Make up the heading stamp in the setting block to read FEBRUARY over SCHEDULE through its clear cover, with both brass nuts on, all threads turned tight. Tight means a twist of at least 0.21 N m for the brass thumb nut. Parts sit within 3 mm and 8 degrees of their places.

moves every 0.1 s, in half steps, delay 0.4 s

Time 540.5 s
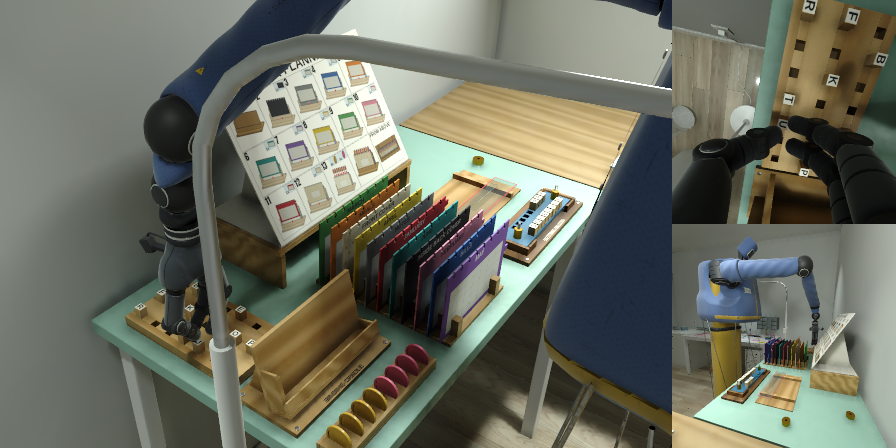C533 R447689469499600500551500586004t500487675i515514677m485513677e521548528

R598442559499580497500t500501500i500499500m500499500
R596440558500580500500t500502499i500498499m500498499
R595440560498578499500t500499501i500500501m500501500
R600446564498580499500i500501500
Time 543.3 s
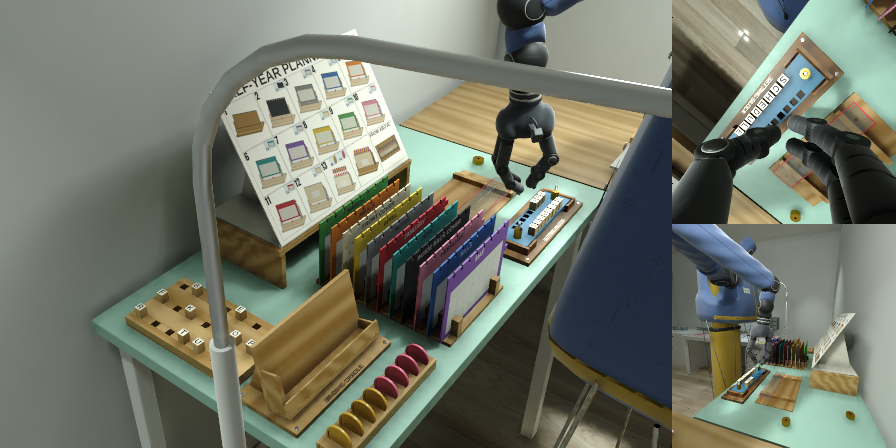C533 R598682571513599502401513504006t500485677i515513678m485513678e678549597

hold
hold
hold
hold
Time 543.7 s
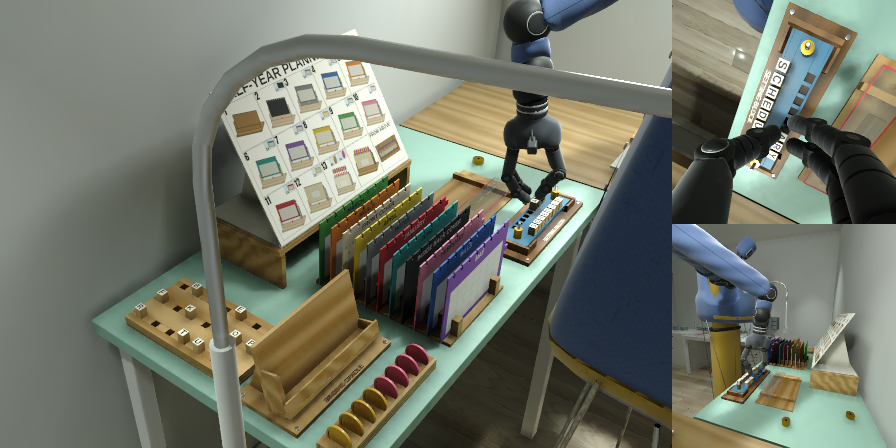C533 R603691574515599499405514529006t500485677i515513678m485513678e683555596

hold
R498496495
hold
hold
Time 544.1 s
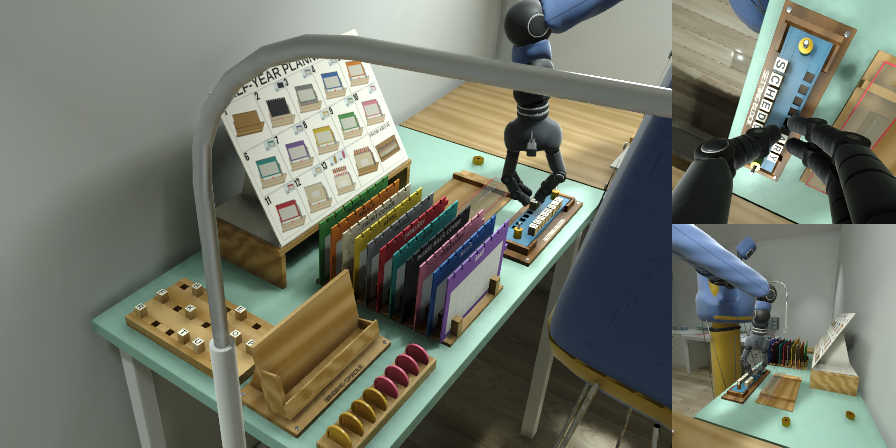C533 R603691574514599499406514530006t500485677i515513678m485513678e683556596

hold
R490482492500488500500t500493500i500507500m500507500
R478466484500472500500
R456452467501456503500
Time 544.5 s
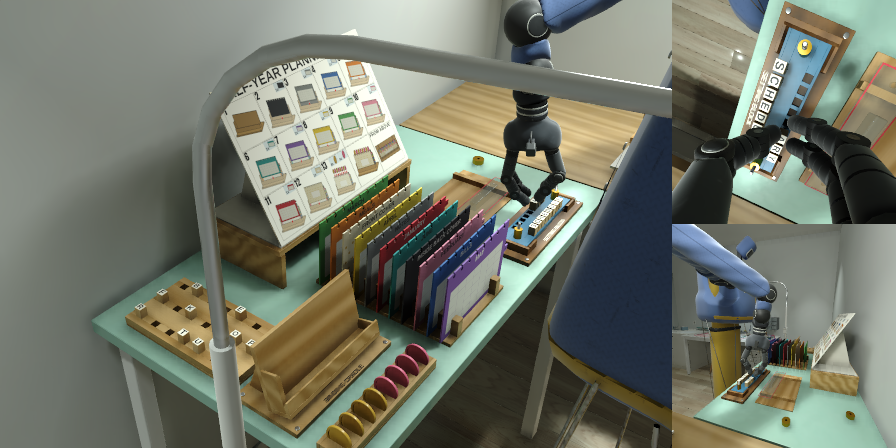C533 R603691574514599499406514530006t500485677i515513678m485513678e683555596

R436442454501440503500e436470513
R424434445500430500500e414458516
R413428439499422502500e409454512
R412428438497420501500e408452507
